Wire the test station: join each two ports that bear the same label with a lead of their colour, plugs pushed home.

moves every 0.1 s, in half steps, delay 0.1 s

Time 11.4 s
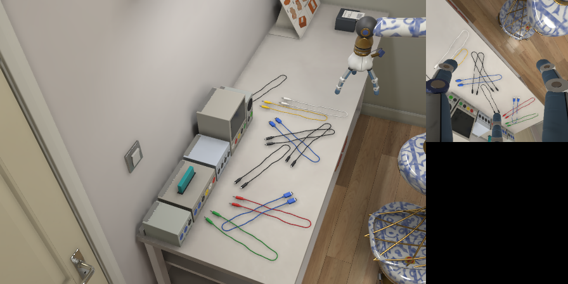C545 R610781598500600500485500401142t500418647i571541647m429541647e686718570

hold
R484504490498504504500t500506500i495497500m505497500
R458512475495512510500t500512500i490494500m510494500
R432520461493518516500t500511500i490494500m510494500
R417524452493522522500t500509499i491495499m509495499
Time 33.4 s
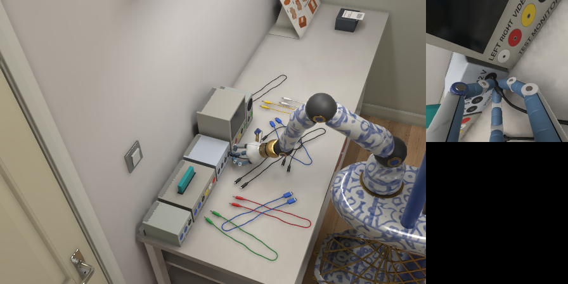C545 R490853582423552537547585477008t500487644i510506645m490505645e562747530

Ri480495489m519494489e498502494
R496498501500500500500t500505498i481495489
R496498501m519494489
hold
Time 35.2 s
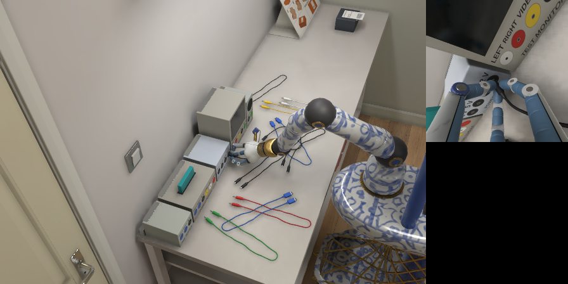C545 R488853583423553537548585477007t500490642i510508645m491507645e560749526

R498500501501500502500t500499500i501501500m499501500
R506502498503500510500t500498499i501501499e487518482
R513504494510500521500t500497500m499501499
R518506490513500528500
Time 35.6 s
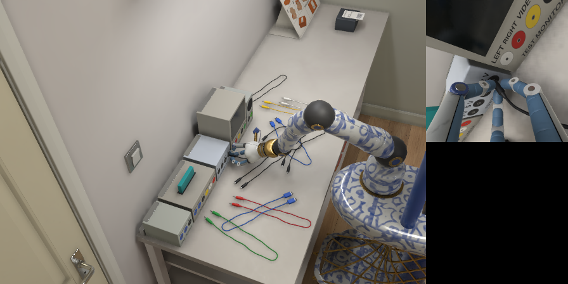C545 R489853583422550537545587478012t500488642i512509646m489509645e559751524

R519506492514500532500
R520506493516500534500t500501500
R520504493514498532500t500501501i502501501m498501501
R513502494510498521500t500497502i504501501m496501501
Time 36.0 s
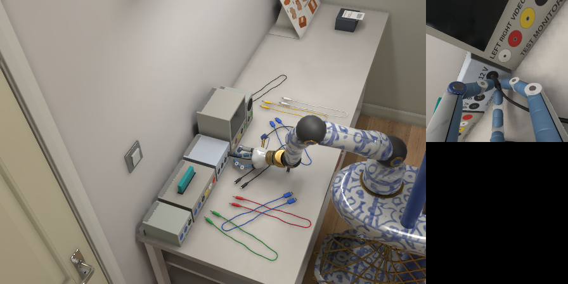C545 R492853581413527541525596488014t500486642i512509645m488509645e552763519

Rt500494503i505501501m495501501
Rt500494503m496501501
R501500502t500496502m497500501
hold
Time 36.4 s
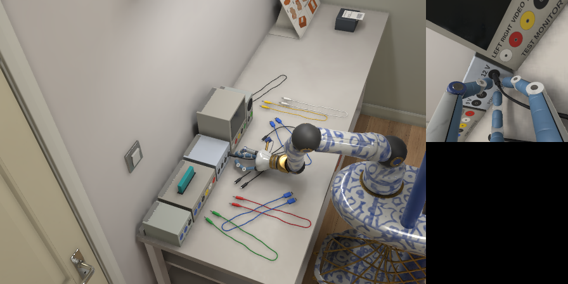C545 R494853580411518541516598492022t500482645i517510646m484510646e549769518

Rt500498501
R500502500t500504500i497498500m504498500
R501506502t500504500
R501506502t500505500m504498500
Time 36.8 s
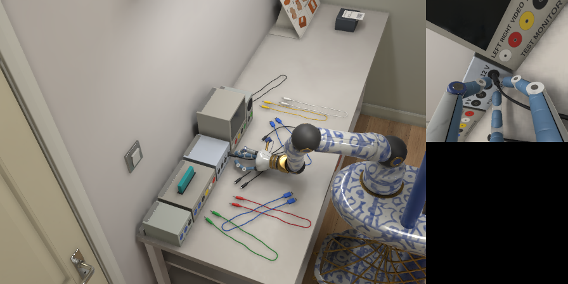C545 R494853580411518541516598492021t500482646i516510646m484509646e549769518

Rt500504500i497498500m504498500
Rt500504500i497498500m504498500
Rt500504500i497498500m504497500
R500496500t500504500i496498500m504497500
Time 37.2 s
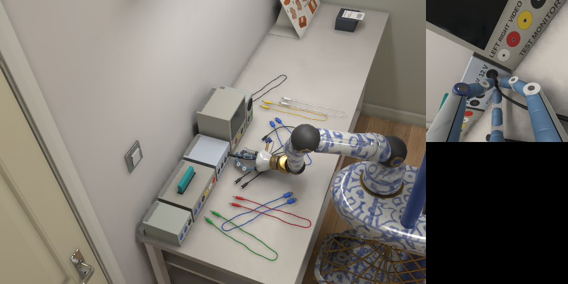C545 R494854580411518541516598492012t500487646i513508646m488507647e549770518

R499490498i496498500
R496488501t500501500i499499500
R493494504t500504498i495496497m506497497
R488498505t500509496i489493494m512493493
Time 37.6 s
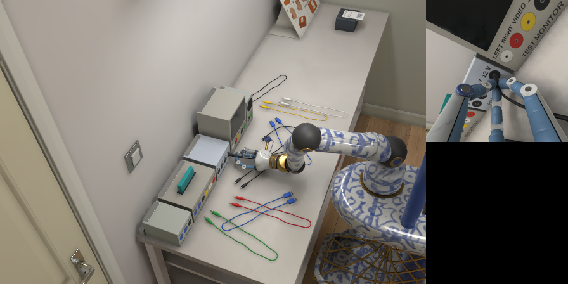C545 R493852580411518541516598492005t500490646i510506647m491505647e549768518

R487500506t500507497i490494495m510494494
R485500507t500509495i487493492m513493492
R481500508t500509495i486492491m514492491
R478500508t500505498i491495495m508495495
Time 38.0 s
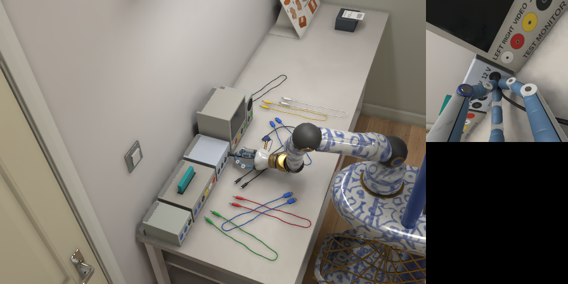C545 R492852581411518541516598492002t500493645i510506646m493504645e549768518

R477500509t500502499i494496497m505496497
R481500508t500503499i493496497m506496497
R482500510t500502499i494496497m506496497
hold
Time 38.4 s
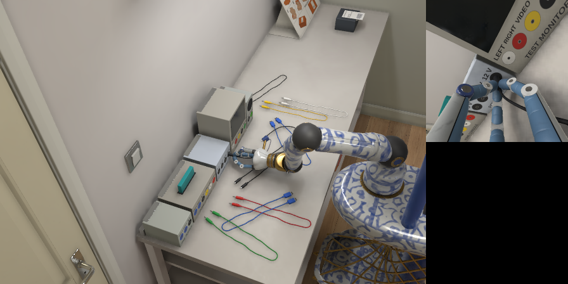C545 R491852581411518541516598492002t500493644i510506646m493505645e549768519

R484502509501502502500
hold
hold
hold
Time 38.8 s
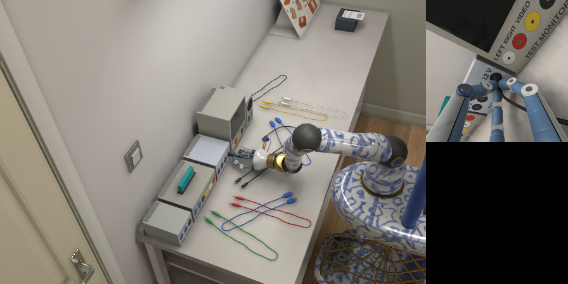C545 R491852581411518542516598493002t500493644i510507645m492505645e549769518

R491500505t500501500i495496498m505496498
R497498503t500495502i500499500m499500500
R497500503t500489502i506503501m493504501
R497500503499500498500t500487502i507504501m491505501
R500498500494500490500i508504501m490505501
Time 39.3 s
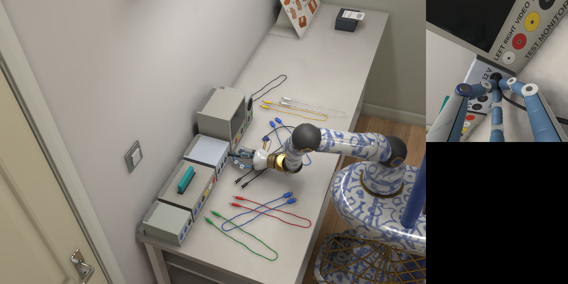C545 R491852581411517542516598493008t500488646i511507646m490506646e549768518

R507494496489500478500i504502500m494503500e526446509
R512486495487500472500t500499500m498501500
R515478495487500472500
R513474494487500472500
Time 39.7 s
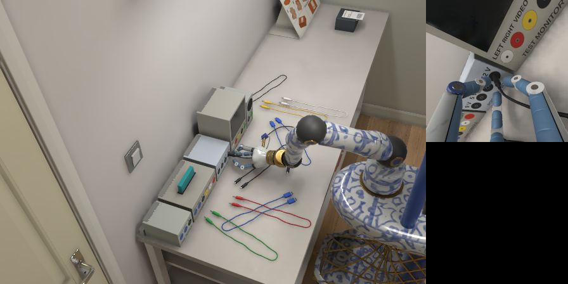C545 R492851581414532540529595486025t500480647i518510646m482511646e554759519

R512474495488500471500
R510474497488498471500
R509472495487500472500
R510472497487500472500
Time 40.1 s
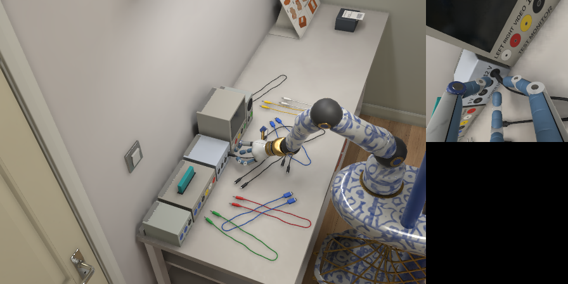C545 R495847579423553536548585478025t500480647i518510646m482510646e565743521

R509474495488500474500
R506482500493500482500
hold
hold
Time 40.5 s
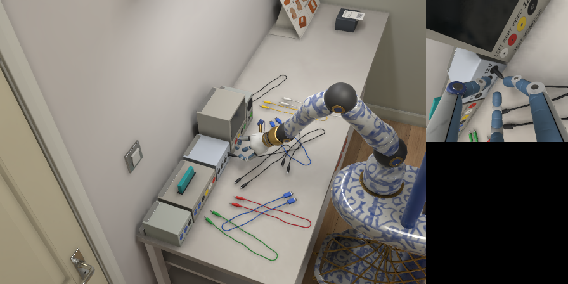C545 R497842579433568532561574471025t500480647i518510646m482510646e575734526

hold
R520486502499496498500t500502500i498499500m502499500
R538472507499490496500t500505498i494496498m506497498
R542474522496478493500t500501500i499499500m501499500
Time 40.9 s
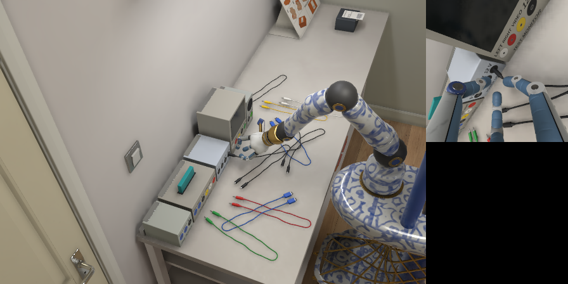C545 R499841578434569530563573472024t500480647i517510646m482510646e578733528

R534486534495468488500t500505498i494496497m506496497
R529492543497464487500t500499501i502501501m498501501
R528492545498464486500m498501501
R526496546500464487500
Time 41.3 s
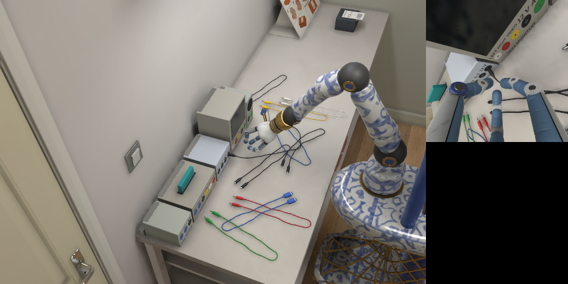C545 R507837584435574516572567484015t500484645i513507645m487508645e589728544

R527502548500464487500
R528504545500462484500t500499500
R529504546501462483500
R526506546503464485500
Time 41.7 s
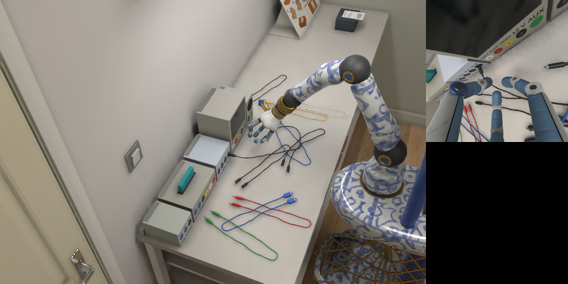C545 R513837594441580499580559505021t500482647i516509646m484509646e591729554

R525508545504464486500
R526508543504464486500
R526510543505464488500
R525510545507464489500
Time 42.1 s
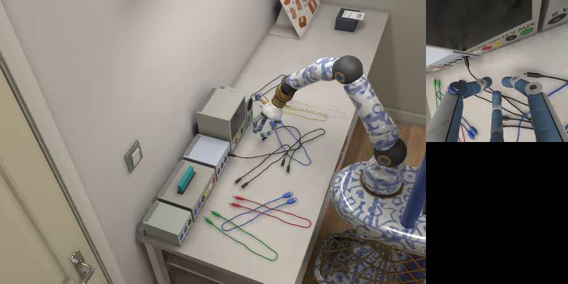C545 R519839603452587486582550528021t500481646i516509646m484509646e587734560

R524512543508464488500
R522514541508464488500
R522514541509464489500
R522518541511466491500
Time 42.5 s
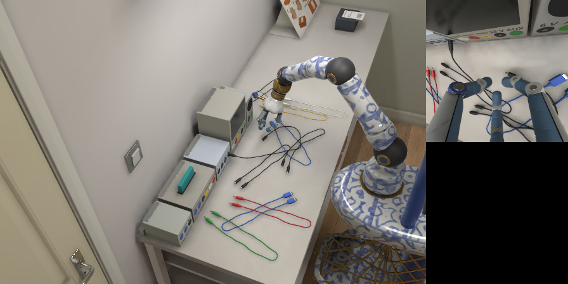C545 R525842612465591479575541552021t500481646i516509646m484509646e583740567

R521522537511466491500
R516530528509472492500
R508534519506480495500
R502522509503490497500
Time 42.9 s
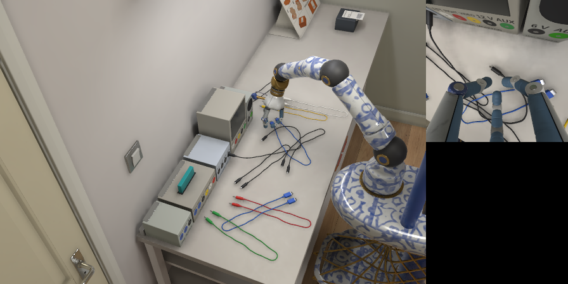C545 R530847620477595478562532572021t500481646i516509646m484509646e580747573

hold
hold
hold
hold
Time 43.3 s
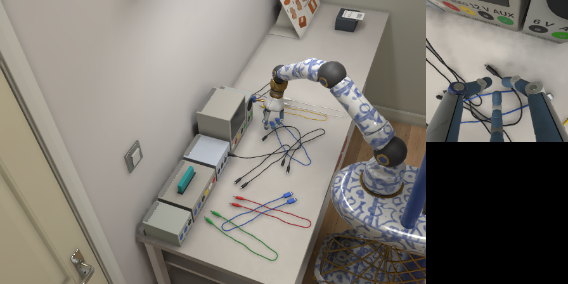C545 R530850621479595479559530575021t500481646i516509646m484509646e579749574

R490520485503506497500
R479540473505512496500
R478544474503512497500
R486538483503510500500
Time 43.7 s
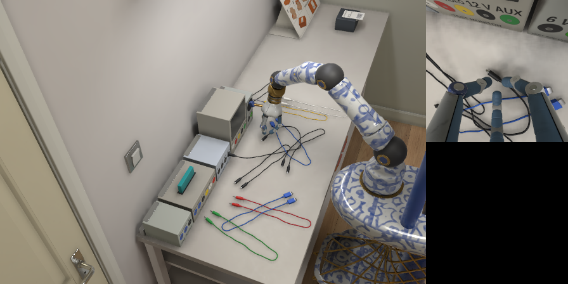C545 R527855618479596482563527572021t500481646i516509646m484509646e577749572

R494526492
R497516497
R500510500
R500508500502500499500
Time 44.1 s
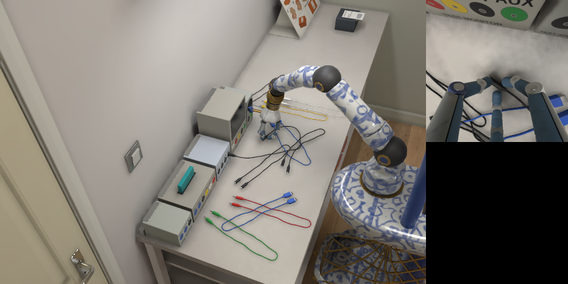C545 R525860616479596483566527570021t500482646i516509646m484509646e575751572

R497506497
R495506494502500496500
R495506494503500495500t500499501
R495506494
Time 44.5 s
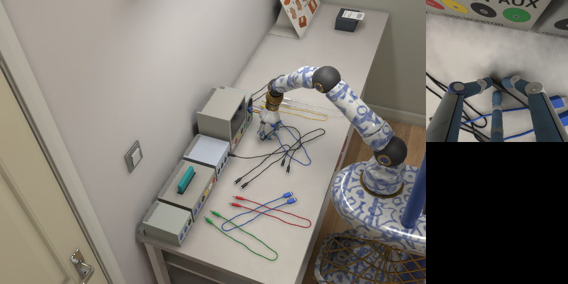C545 R525860616480597484566525570020t500482646i516509646m484509646e574751571

Rm499500501
R500506497502500499500
Rt500498502
hold
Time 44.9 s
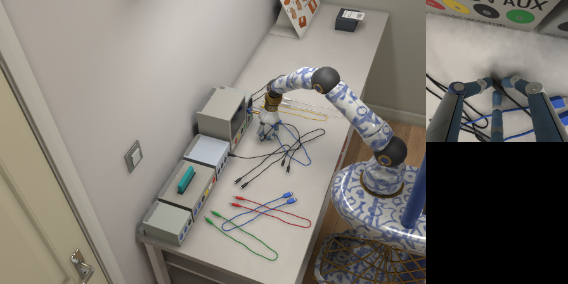C545 R524860615481597486567524571020t500482646i516509646m485509646e573751570

R500506500
hold
hold
R499506498497500503500t500499501i498499501m502499501
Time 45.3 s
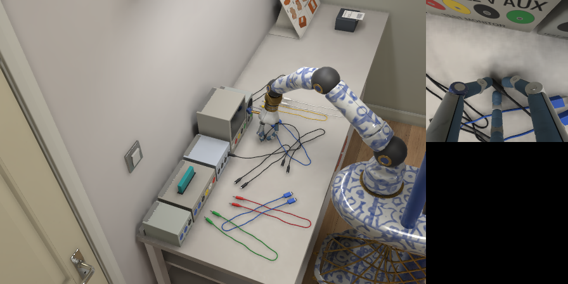C545 R524860615481597486567524571020t500482647i516509646m484509647e573751570

R499506498492500506500t500500501i496498500m504498500
R499508498488498510500t500499500i495498500m504498500
R499508498485498513500t500500499i495497500m504497500
R499506498486500512500i499500500m502499500
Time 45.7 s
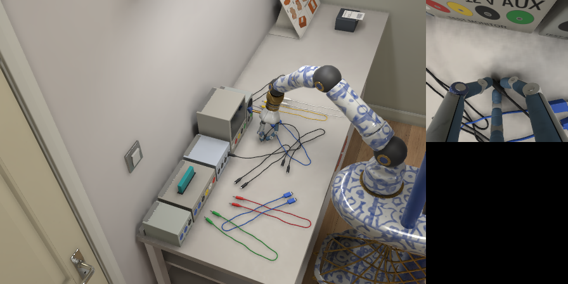C545 R524860615475595479565532569015t500482647i513507647m488507646e575752573

R499506498489500509500t500505499i497498498m503499499
R497502497t500508498i492496496m507497496
R499498498497500503500t500508497i490495495m509496495
Rt500508496i489495494m510495494
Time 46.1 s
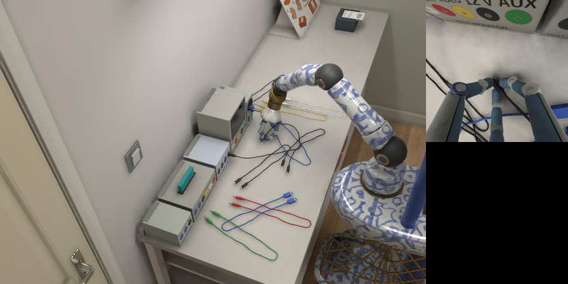C545 R524861615471592474563539567011t500485646i512506646m489506646e577753577

Rt500506497i489495494
hold
hold
R500492500t500508496i485493491m514493491
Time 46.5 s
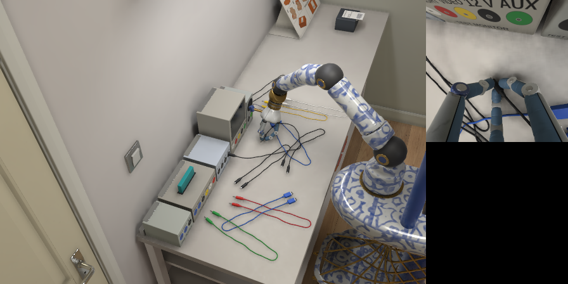C545 R524860614470592473563540567010t500486645i511506646m489505646e578753577

R500482500t500509496i484493491m515493491
R499474498498502501500t500509495i483493490m517493490
R499472498497508503500t500510495i482493489m517493489
R502474499492520506500m518493489
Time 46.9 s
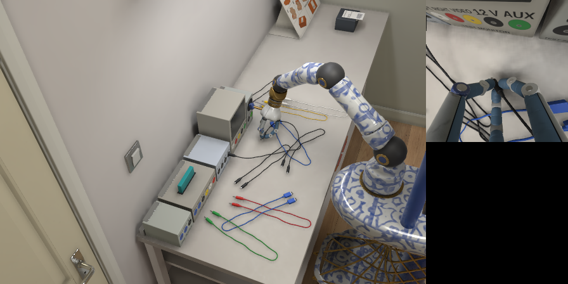C545 R524856614469591473563541566008t500488645i511505645m490505645e579751576

R502476499489528512500
R500480500488532513500
R500480500490534513500i482493489
R497482497490534513500
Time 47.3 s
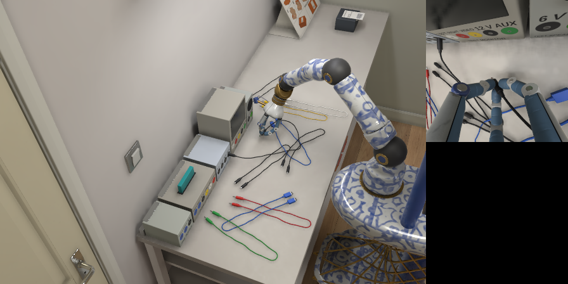C545 R523851614456586475572551548008t500488644i511506645m490505645e583747576

R496482495490534516500
R493482495491534518500
R492484494493534516500i481493489m519494489
R488488492495534515500
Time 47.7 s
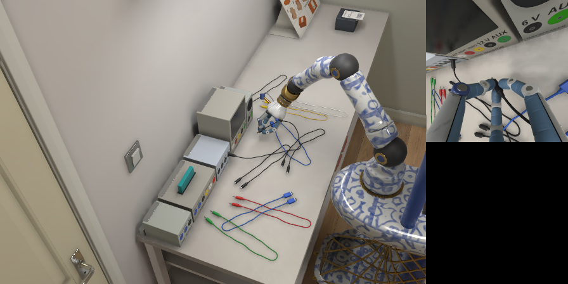C545 R522847614440579483574562525008t500488644i511506645m490505645e589742574

R484494490496532517500e513486491
R484500493497532518500
R483504496497534518500
R483506496497534518500i480494489
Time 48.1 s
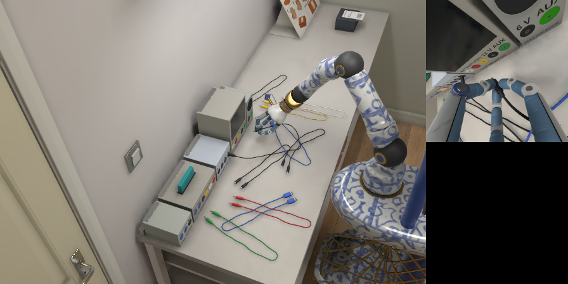C545 R518846612429570497570572505007t500488644i511506645m490505645e593739573

R482510497499534517500
R483512499501534517500
R484512500503534519500
R487514503504536517500t500508496i480494488m520494488e444514471
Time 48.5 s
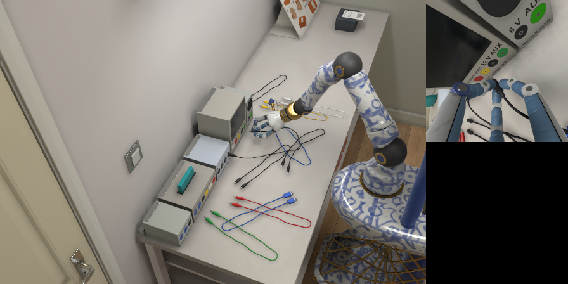C545 R514848612422560516559580489007t500489644i510506645m490506645e591739573

R485516505503534516500e428520459
R482518507505526512500e434526462
R484518509505518509500t500507497m519494489e447528472
R488510505e467518483
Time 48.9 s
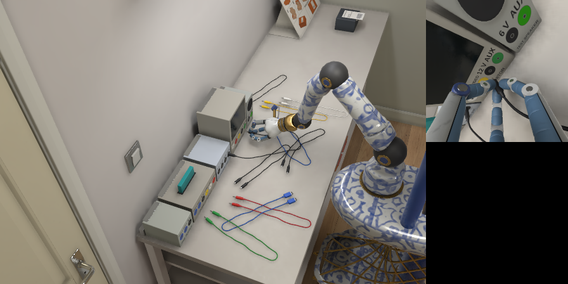C545 R511852614421552534547586480007t500489644i510507645m490506645e579744567

R496502501501504502500e488506492
R500500500m520494488
hold
hold
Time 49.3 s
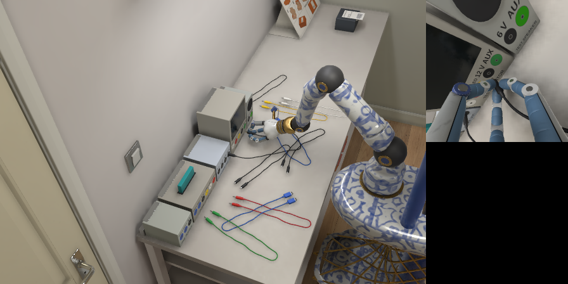C545 R510853615422550537546586479007t500489644i510507645m490506645e575746564

Ri480494488
R496498501
R490498503t500506497m520495488
R487498506498498501500e489506493
R487498506e485506489
